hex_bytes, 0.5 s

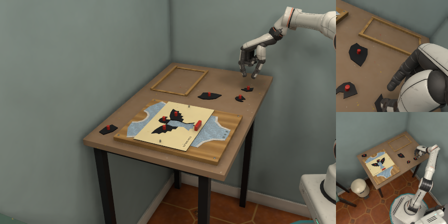R 349 662 1515, -12 97 -19, -85 0 53, 8, tips 21 46 177, 22 87 178, 9 62 106, -14 57 94, -30 55 85. Base. Camera 745, -1 49 87, 100 3 0

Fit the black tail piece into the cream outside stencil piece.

7347CA88E7F6801803F25800800800800800800800800800800800800800800800800800800
